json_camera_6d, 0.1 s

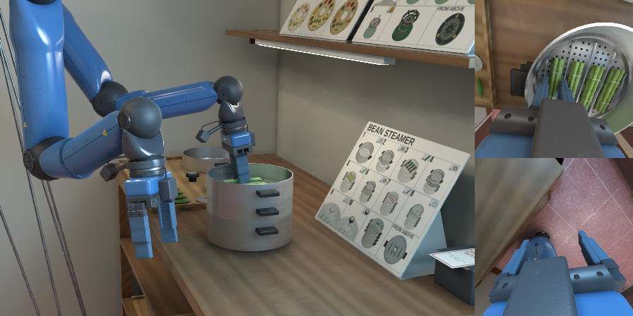R -142 151 1145, 12 99 11, -32 14 -94, 94. L 11 50 1628, 15 95 27, 32 22 -92, 24. Base. Camera 559, 1 -97 -23
{"right": {"position": [-0.142, 0.151, 1.145], "rotation": [0.941, -0.076, -0.329, -0.316, 0.140, -0.938], "gripper": 0.094}, "left": {"position": [0.011, 0.050, 1.628], "rotation": [0.934, -0.227, 0.275, 0.324, 0.215, -0.921], "gripper": 0.024}, "base": [0.000, 0.000, 0.000]}

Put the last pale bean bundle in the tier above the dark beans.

{"right": {"position": [-0.142, 0.151, 1.145], "rotation": [0.941, -0.077, -0.329, -0.316, 0.140, -0.938], "gripper": 0.094}, "left": {"position": [0.011, 0.050, 1.628], "rotation": [0.934, -0.228, 0.275, 0.324, 0.215, -0.921], "gripper": 0.039}, "base": [0.000, 0.000, 0.000]}
